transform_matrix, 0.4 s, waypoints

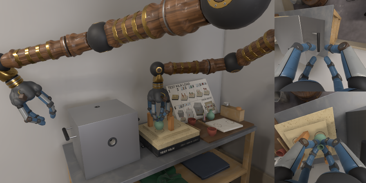R 658 35 171, 0 0 -100, 88 47 0, 13, tips 0 -15 179, 16 0 178, 0 18 179, -17 0 179. L 718 604 299, 0 -46 -89, -71 63 -32, 47, tips 0 34 179, 34 0 178, 0 -34 178, -34 0 178. Base. Camera -170 613 600, 85 -46 -26, -49 -87 -5
right matrix: -0.473 0.881 0.000 0.658 0.881 0.473 -0.004 0.035 -0.004 -0.002 -1.000 0.171; gripper: 0.013; thumb: 0.000 -0.015 0.179; index: 0.016 0.000 0.178; middle: 0.000 0.018 0.179; ring: -0.017 0.000 0.179
left matrix: -0.703 -0.711 0.001 0.718 -0.633 0.626 -0.456 0.604 0.324 -0.321 -0.890 0.299; gripper: 0.047; thumb: 0.000 0.034 0.179; index: 0.034 0.000 0.178; middle: 0.000 -0.034 0.178; ring: -0.034 0.000 0.178
base: 0.000 0.000 0.000

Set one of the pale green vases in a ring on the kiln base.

right matrix: -0.473 0.881 0.002 0.658 0.881 0.473 -0.003 0.035 -0.004 0.000 -1.000 0.169; gripper: 0.000; thumb: 0.000 -0.001 0.171; index: -0.003 0.000 0.167; middle: 0.000 -0.004 0.166; ring: 0.003 0.000 0.167
left matrix: -0.703 -0.711 0.000 0.718 -0.634 0.626 -0.455 0.604 0.323 -0.320 -0.891 0.299; gripper: 0.048
